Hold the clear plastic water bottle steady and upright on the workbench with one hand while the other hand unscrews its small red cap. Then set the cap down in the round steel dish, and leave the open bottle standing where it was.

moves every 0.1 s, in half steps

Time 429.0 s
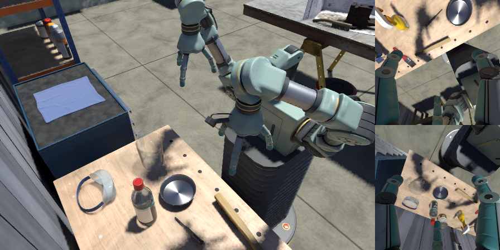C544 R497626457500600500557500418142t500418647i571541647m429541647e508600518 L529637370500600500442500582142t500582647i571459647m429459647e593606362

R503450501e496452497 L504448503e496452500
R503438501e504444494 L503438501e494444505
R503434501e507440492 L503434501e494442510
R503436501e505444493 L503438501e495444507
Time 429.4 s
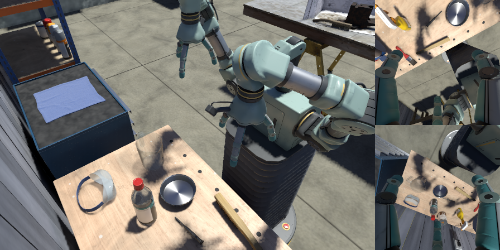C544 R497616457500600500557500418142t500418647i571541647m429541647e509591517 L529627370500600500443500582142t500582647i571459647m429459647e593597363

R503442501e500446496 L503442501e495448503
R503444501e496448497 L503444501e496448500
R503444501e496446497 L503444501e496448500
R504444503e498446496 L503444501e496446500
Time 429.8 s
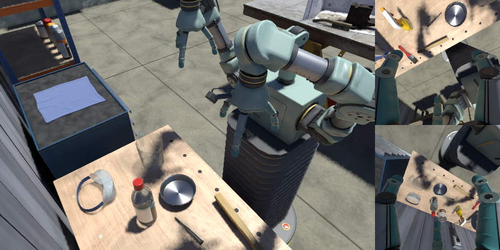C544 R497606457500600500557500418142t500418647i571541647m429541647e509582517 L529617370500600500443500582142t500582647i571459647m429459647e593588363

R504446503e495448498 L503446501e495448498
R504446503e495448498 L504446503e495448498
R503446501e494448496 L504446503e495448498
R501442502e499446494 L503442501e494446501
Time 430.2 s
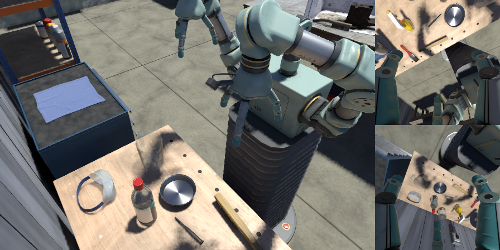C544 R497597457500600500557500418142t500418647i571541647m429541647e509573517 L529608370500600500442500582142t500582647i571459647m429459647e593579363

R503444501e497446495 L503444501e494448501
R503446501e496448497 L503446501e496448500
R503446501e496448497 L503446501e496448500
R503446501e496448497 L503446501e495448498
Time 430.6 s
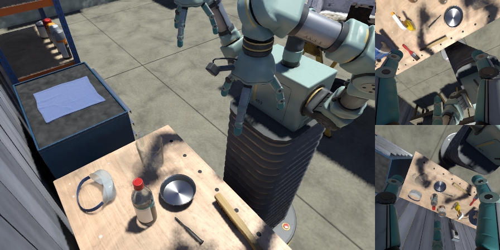C544 R497588457500600500557500418142t500418647i571541647m429541647e509563517 L529599370500600500442500582142t500582647i571459647m429459647e593570363

R503446501e496448497 L503446501e495448498
R503450501e490450498 L504452503e495452494
R503460501e485458501 L504460503e497458488
R503474501e485472501 L503474501e496472491
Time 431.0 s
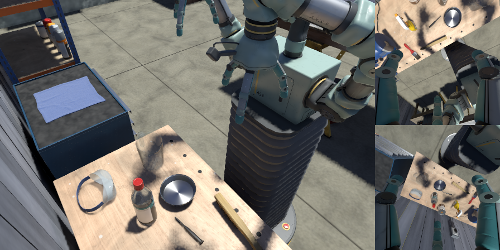C544 R497580457500600500557500418142t500418647i571541647m429541647e508555517 L529591370500600500443500582142t500582647i571459647m429459647e593561363

hold
hold
hold
R504496503 L504496503
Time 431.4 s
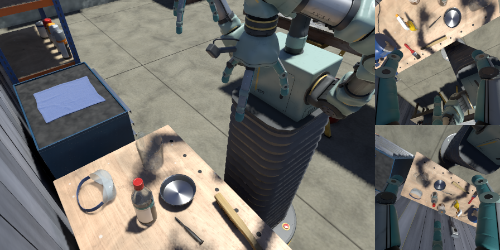C544 R496579457500600500557500418142t500418647i571541647m429541647e507553518 L529590370500600500443500582142t500582647i571459647m429459647e593559362

hold
hold
R500504496500502500500t500502500i498499500m502499500 L501506502499502503500
R495512489500506500500t500511500i491495500m509495500 L493518499499504507500
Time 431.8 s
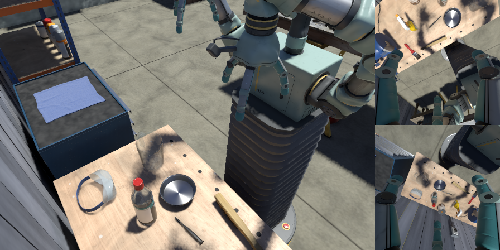C544 R497579457500600500557500418142t500419647i570541647m430541647e507553518 L529590370500600500443500582142t500582647i571459647m429459647e593559362

R485528474500512500500t500512500i490494500m510494500 L483542497498508514500
R475544463500516500500t500510499i491495499m509495499 L472562493498512523500
R468560449500522500500t500507499i491495499m509495499 L463584493497516530500
R463568442500526500500t500505500i490494500m510494500 L458596491496518538500
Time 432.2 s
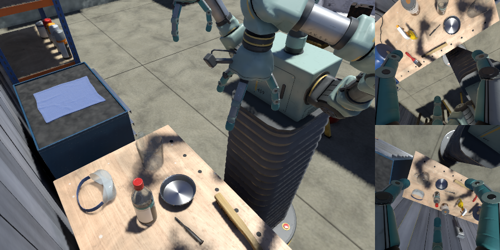C544 R493586451500600500550500413117t500433646i557533647m443533647e501557514 L524599370489599499448495585142t500582647i571459647m429459647e594567352

R462574436500528500500t500505500i489494500m511494500 L455604495495520540500
R462574436498528501500t500506500i489494500m511494500 L455606495495520540500
R463576438498528501500t500508500i490494500m510494500 L456606497497522539500
R461576439498528501500t500508500i490494500m510494500 L455606495497522539500
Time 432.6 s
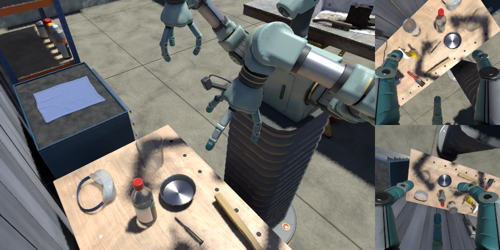C544 R486599440500600500535500406092t500440646i544526646m456526646e491563506 L515618368467594498461488591142t500582647i571459647m429459647e595582339

R460576440500530500500t500509500i490494500m510494500 L454606496497522539500
R459576438500530500500t500509500i490494500m510494500 L453608494495520540500
R459576438498530501500t500509500i496497500m504497500 L453608494495520540500
R459576438498528501500t500512500i496497500m504497500 L453610494495520540500
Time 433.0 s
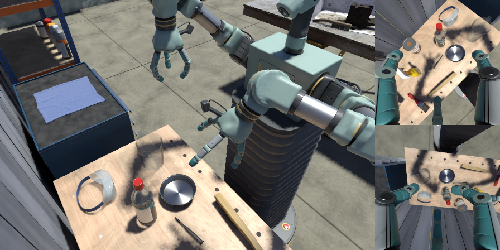C544 R478612429500600501518500402068t500452646i534519647m466519647e484571497 L506637367446584501476483596142t500582647i571459647m429459647e597600330

R459576438498528501500t500512500i496498500m504498500 L453610494495522540500
R460576440500528500500t500501500 L453610494495522540500
R461576439500528500500t500508498i486492496m514492496 L453608494494522538500
R460576440499528503500t500502500i498499500m502499500 L453608494494520538500
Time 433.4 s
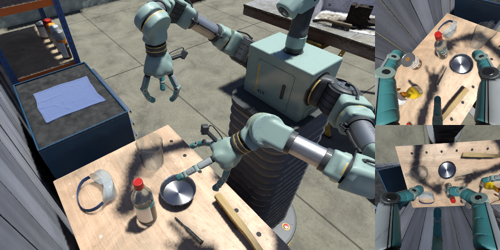C544 R471626418501600501501501400053t500461646i528516646m472516646e480579487 L497655365428570507492482598142t500582647i571459647m429459647e599619325

R459576438499528503500t500512497i489494496m511494496 L453610494495520540500
R459576438498528501500t500501501i506504502m494504502 L453612494495520540500
R459576438498530501500 L451610495495522540500
R460576440498530501500 L449610496494522538500
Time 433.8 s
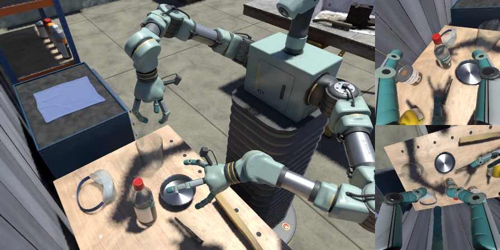C544 R464639407500600500484500401048t500466646i527516646m473516646e477588476 L488674364416552515508485599142t500582647i571459647m429459647e601640324

R460576440498528501500 L449610496494522538500
R458576440500528500500 L447610497495520540500e486632536
R458576440500528500500 L446610499495520540500e474626544
R460574441499528503500 L445608500495518540500
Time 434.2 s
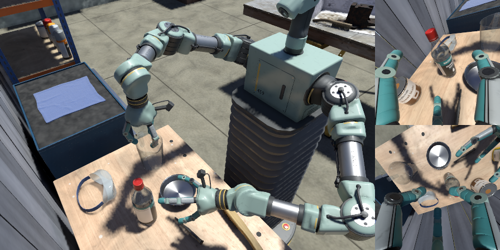C544 R456653396501600501468501405054t500465647i530518647m470518647e478598463 L478693363409533525524491597142t500582647i571459647m429459647e599661329

R466566448499524503500 L450592502495516536500
R474554459499520503500 L456572506496514529500
R481538474498514501500 L469548509497510521500e447522528
R489522486498510501500 L478528510498506514500e457512521
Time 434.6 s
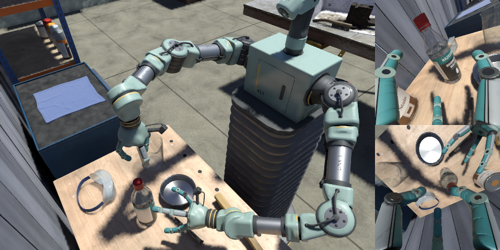C544 R451663387500600501456501410054t500465647i530518647m470518647e482607451 L470707364407517533533498594142t500582647i571459647m429459647e591672335

R496510495 L490512507e472502511
L496502506499502503500e483502506
Le490500503
hold
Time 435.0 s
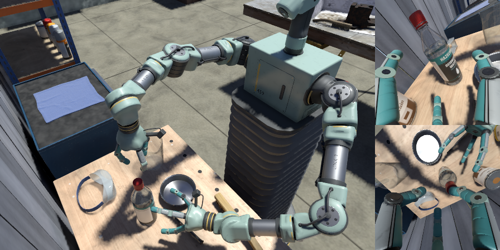C544 R450665386500600500454500411054t500465647i530518647m470518647e483609449 L469708364407514534535500594142t500582647i571459647m429459647e588672337

hold
hold
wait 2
R504496509 L501494506
R505496511
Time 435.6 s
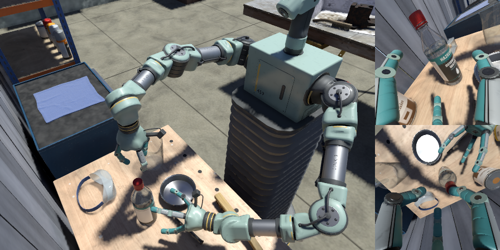C544 R450665386500600500454500411054t500465647i530518647m470518647e483609449 L469708364407514534535500594142t500582647i571459647m429459647e588672337

R505496511 L501494506
hold
hold
hold
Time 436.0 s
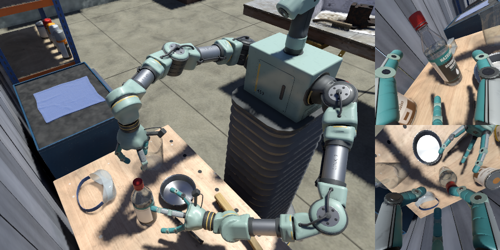C544 R450664386500600500454500411054t500465647i530518647m470518647e482608450 L469708364407514534535500594142t500582647i571459647m429459647e588672337

L495498507t500493500i494503500m506503500
L486500509t500491501i494503501m506503501
L468502516t500493502i490506503m510506503
L452506521t500500499i499501499m501501499
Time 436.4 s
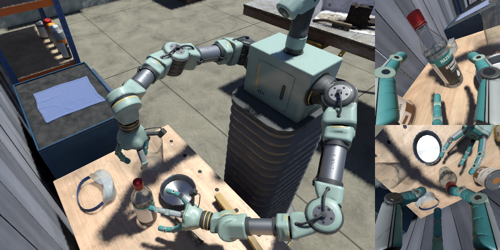C544 R450664386500600500454500411054t500465647i530518647m470518647e482608450 L465709366407514534535500594130t500574648i563463648m437463648e586673338

L442508523t500500499i498501499m502501499
L439510525t500499499i500500498m500500498
L439508525t500497499i498501499m502501499
L441508524t500496501i496503501m504503501
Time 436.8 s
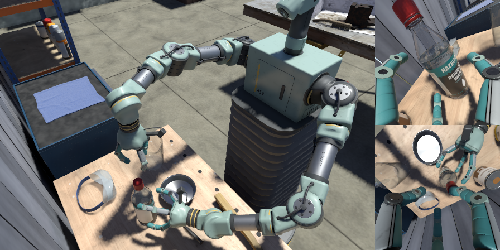C544 R450664386500600500454500411054t500465647i530518647m470518647e482608450 L455711369407514535535500594127t500572647i561464647m439464647e575673343

L449506523t500486502i481511502m519511502
L458504518t500497501i495503501m505503501
L471502514t500490501i487507501m513507501
L481502511t500506498i510494498m489494498
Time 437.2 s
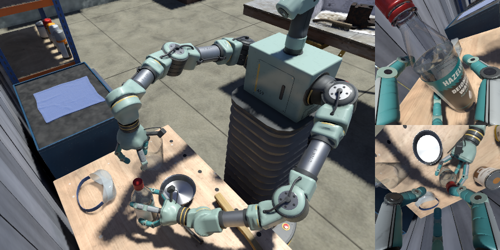C544 R450664386500600500454500411054t500465647i530518647m470518647e482608450 L447712372407514535535500594102t500562648i549472649m450470648e567673349

L491500509500498500500m487493497
L498498505m486493497
Lm496498499
Lm501501500
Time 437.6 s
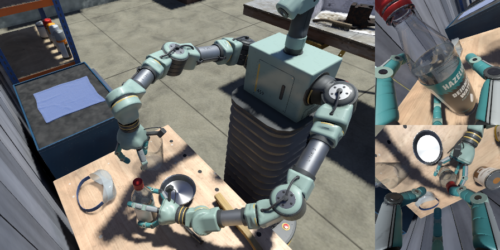C544 R450664386500600500454500411054t500465647i530518647m470518647e482608450 L446712372407514534534500594125t500570646i560465647m437464646e565674350

hold
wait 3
L506496504
hold
hold
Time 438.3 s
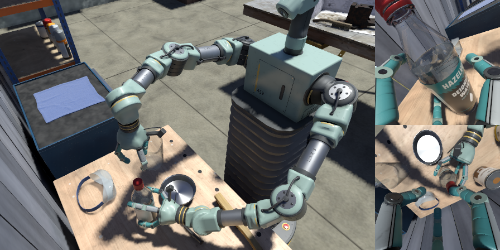C544 R450664386500600500454500411054t500465647i530518647m470518647e482608450 L447712372407514534534500594124t500570646i560465646m439465646e566674350

hold
hold
Lt500483502i486508502m514508502
Lt500481502i485509502m515509502
Lt500484501i485509501m515509501
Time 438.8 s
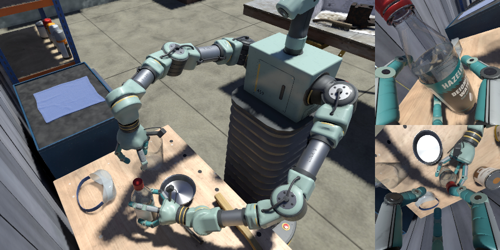C544 R450664386500600500454500411054t500465647i530518647m470518647e482608450 L447713372407514534534500594101t500557648i551471648m448470648e566674350

Lt500490499i485509500m515509500
Lt500488499i485509499m514510500
Lt500484499i486509499m513512499
Lt500479498i486509499m511515499
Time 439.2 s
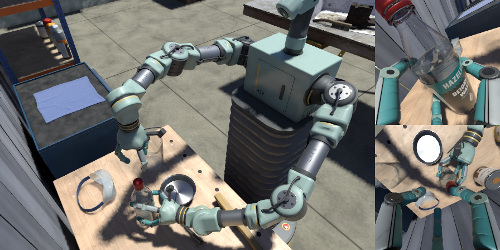C544 R450664386500600500454500411054t500465647i530518647m470518647e482608450 L447712372407514534534500594089t500554648i544474648m457472648e566674350

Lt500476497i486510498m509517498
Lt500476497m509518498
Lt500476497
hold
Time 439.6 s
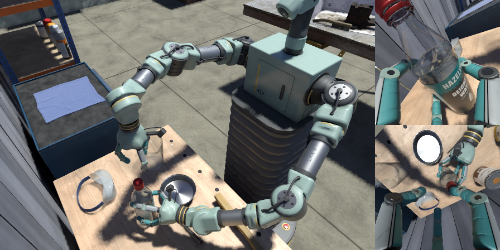C544 R450664386500600500454500411054t500465647i530518647m470518647e482608450 L447712372407514534534501594086t500552648i542473648m457472648e566674350

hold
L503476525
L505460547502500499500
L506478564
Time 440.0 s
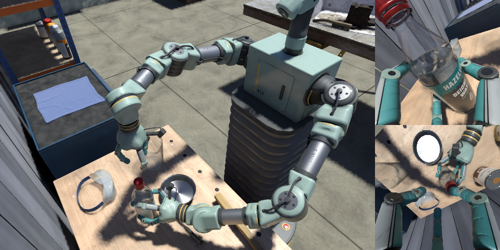C544 R450664386500600500454500411054t500465647i530518647m470518647e482608450 L447711375407515534534500594083t500552648i536472647m456474648e567674349

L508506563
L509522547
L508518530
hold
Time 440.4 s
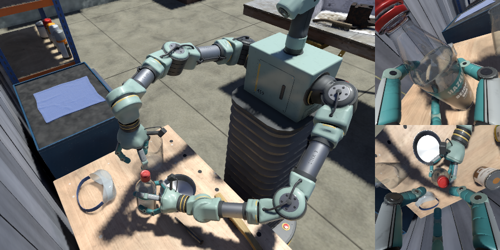C544 R450664386500600500454500411054t500465647i530518647m470518647e482608450 L447711382407514534534501594078t500550648i536475648m463471647e568679352

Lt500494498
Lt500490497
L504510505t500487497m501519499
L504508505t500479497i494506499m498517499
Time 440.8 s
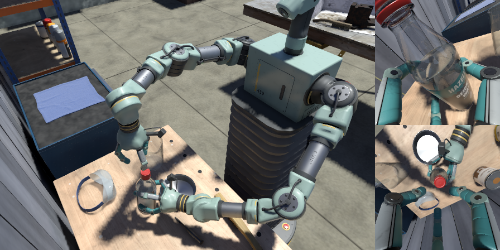C544 R450664386500600500454500411054t500465647i530518647m470518647e482608450 L447711383407514534534500594076t500553646i535478647m466473647e568679352

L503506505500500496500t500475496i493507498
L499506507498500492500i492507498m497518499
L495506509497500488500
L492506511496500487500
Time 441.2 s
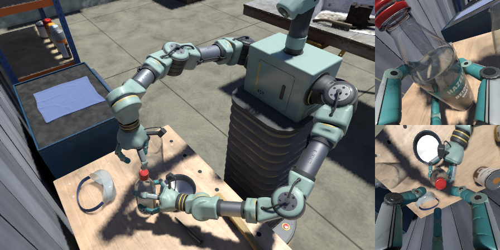C544 R450664386500600500454500411054t500465647i530518647m470518647e482608450 L446711383407517534534501594076t500551646i533476647m464472647e567678352

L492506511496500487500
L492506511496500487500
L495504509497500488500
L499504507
